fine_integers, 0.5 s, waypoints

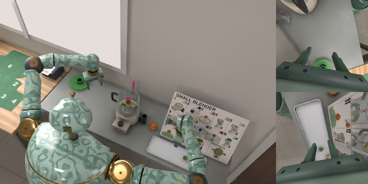R 431 -409 106, 1 1 -100, 100 -2 1, 38. L 533 178 164, 0 0 -100, -77 64 0, 70. Base. Camera -243 -409 1318, 58 22 -78, 42 -91 5
43105,-40916,10639,22369,22026,150,3766,53331,17783,16377,-13369,28426,-54,6999,0,0,0

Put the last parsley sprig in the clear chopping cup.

40502,-49026,4831,23574,20688,-116,3767,53332,17790,16378,-13366,28422,-44,6999,3,-2,1
